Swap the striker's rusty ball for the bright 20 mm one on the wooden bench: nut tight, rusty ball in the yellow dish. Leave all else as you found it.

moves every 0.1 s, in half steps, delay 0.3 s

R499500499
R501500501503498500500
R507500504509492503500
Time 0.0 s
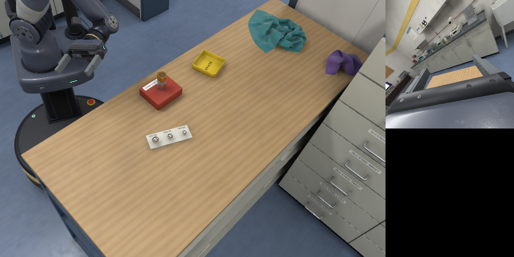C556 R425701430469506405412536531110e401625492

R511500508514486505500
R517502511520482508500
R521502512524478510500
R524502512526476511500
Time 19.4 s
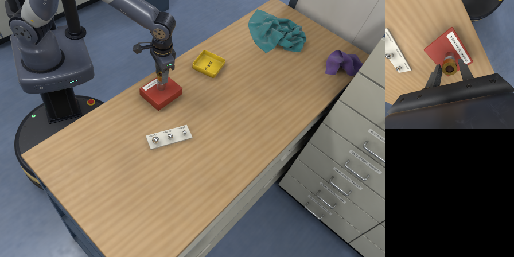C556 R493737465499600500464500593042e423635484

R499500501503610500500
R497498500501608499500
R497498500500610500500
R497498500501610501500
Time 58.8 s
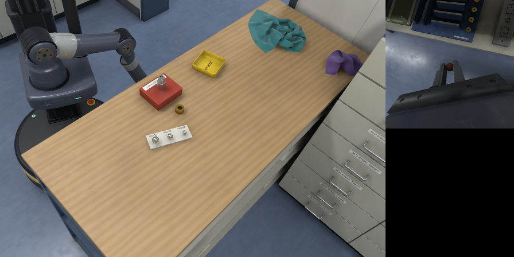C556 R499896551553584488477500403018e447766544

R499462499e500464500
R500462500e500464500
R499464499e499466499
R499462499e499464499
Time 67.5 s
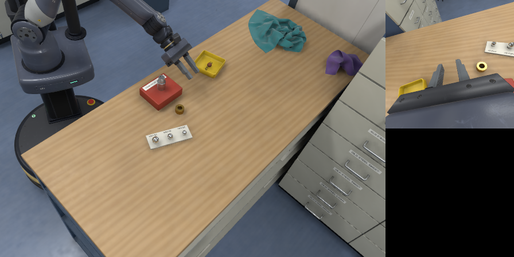C556 R523733465567556451440500420032e427638495

R451508405500518500500
R449512406500518500500
R451522410500518500500
R455534414501518501500
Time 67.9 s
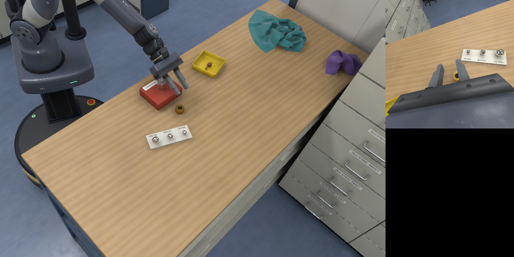C556 R512733444559557443430500428032e424636487

R464544434500516503500
R472550454499512501500
R486544478
R493532490500502500500
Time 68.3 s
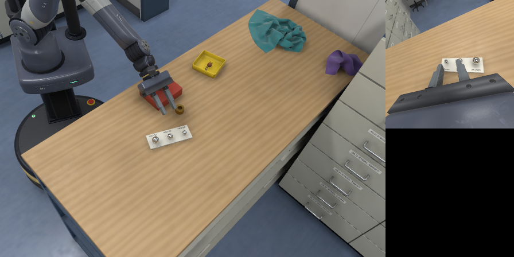C556 R502738424551557436421500438032e424638479

R496514499
hold
hold
hold
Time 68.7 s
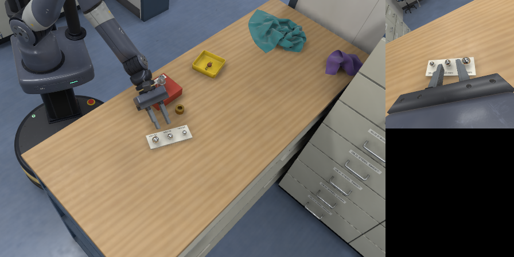C556 R499747418547558433418500442032e429643474

hold
R497498503
hold
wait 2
R511506494
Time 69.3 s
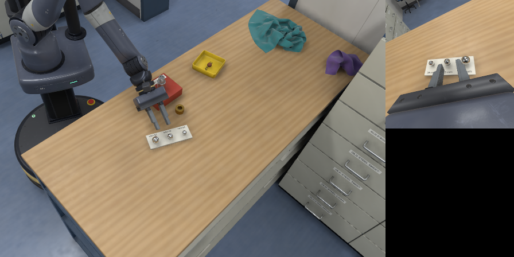C556 R498748418547558433418500443032e430643474

R522514488
R527522481
R524526476
R517524480
R508514486
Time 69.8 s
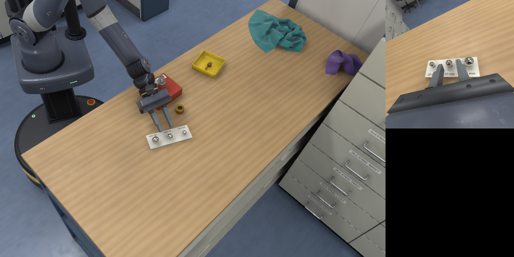C556 R501750417547558433418500443032e432645473

R503504494
hold
R499498501
R497498500499500499476
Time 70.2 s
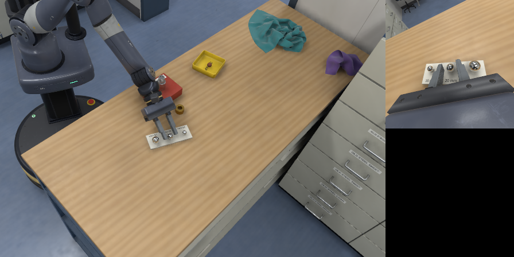C556 R506755412547558433418500443032e436650470

hold
R497498500500500500500
hold
hold
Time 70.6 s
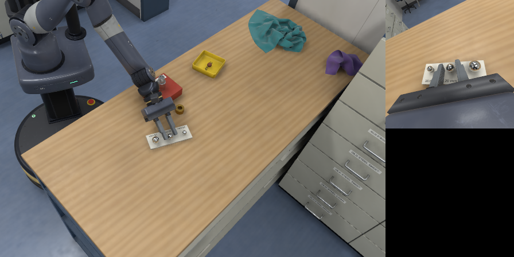C556 R506755412547557433418500443024e436651470

hold
R499480501
R497460503500498500500
R497436511503492500500
R495418523503488500500
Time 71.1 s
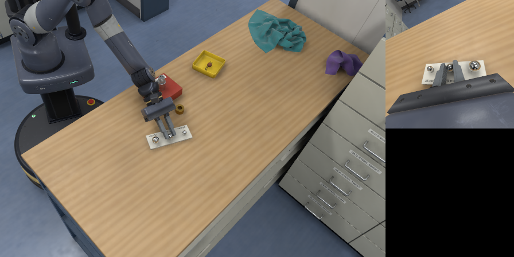C556 R506755412547557433418500443018e436651470

R488414544501486501500
R484426565501486501500
R483440581501486501500
R481456591501486501500
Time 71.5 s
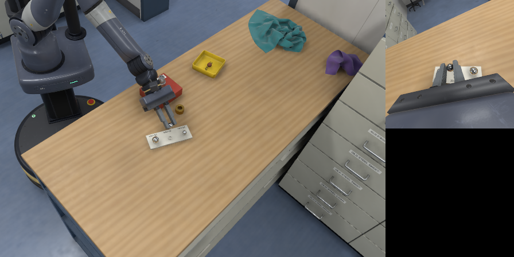C556 R505740416551558437422500438018e428642473

R479470596501486501500
R476482599501484501500
R476492599501484501500
R477498598503486503500
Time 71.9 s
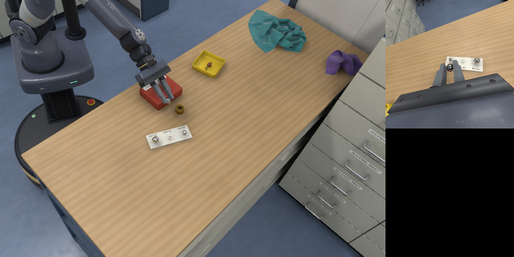C556 R501728434557559443429500430018e415632483

R479504588503488503500
R483510570501490501500
R489516543
R495518520501498499500
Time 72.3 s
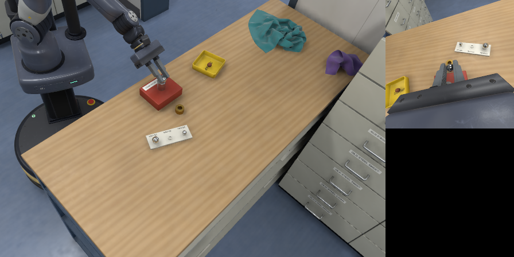C556 R496727456562561450437499422018e407627491

R499512507
hold
hold
hold
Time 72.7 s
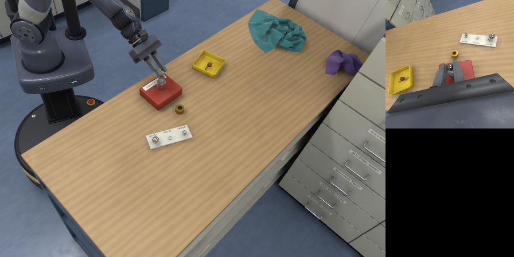C556 R495730464563561453440500420018e406627494

hold
hold
R497500497
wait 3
R497508500
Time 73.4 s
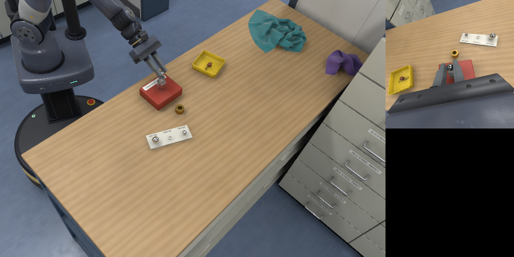C556 R495731464564561453440500420018e407627494

R497516500
R499516499
R499512499
hold
hold
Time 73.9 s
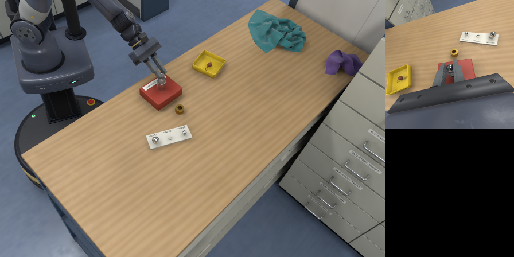C556 R495733464564561453440500420018e409628494

hold
R497502497500500503514
hold
R499500499500500500500
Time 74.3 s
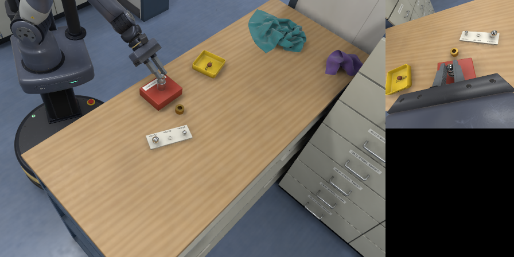C556 R495734464564561453440500420018e410628494

hold
hold
hold
R497484500501500501520
